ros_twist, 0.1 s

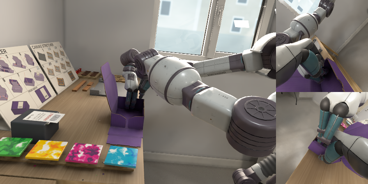R 806 -103 867, 1 -3 -100, -7 100 -3, 4, tips 21 44 153, 29 70 154, 5 68 153. L 762 -92 927, 22 -22 -95, 19 97 -18, 0, tips 30 -55 100, 26 -61 154, 8 -54 93. Base. Camera 798 867 1227, -2 -96 -28, -99 -1 10

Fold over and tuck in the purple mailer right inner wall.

right_twist: {linear: {x: 0.000, y: 0.000, z: 0.000}, angular: {x: 0.00, y: 0.00, z: 0.00}}
right_gripper: {position: 0.000}
right_thumb: {thumb_x: 0.000, thumb_y: 0.000, thumb_z: 0.000}
right_index: {index_x: 0.000, index_y: 0.000, index_z: 0.000}
right_middle: {middle_x: 0.000, middle_y: 0.000, middle_z: 0.000}
left_twist: {linear: {x: -0.001, y: 0.011, z: -0.056}, angular: {x: 0.00, y: 0.00, z: 0.00}}
left_gripper: {position: 0.000}
left_thumb: {thumb_x: 0.000, thumb_y: 0.000, thumb_z: 0.000}
left_index: {index_x: 0.000, index_y: 0.000, index_z: 0.000}
left_middle: {middle_x: 0.000, middle_y: 0.000, middle_z: 0.000}
cmd_vel: {linear: {x: 0.000, y: 0.000}, angular: {z: 0.00}}
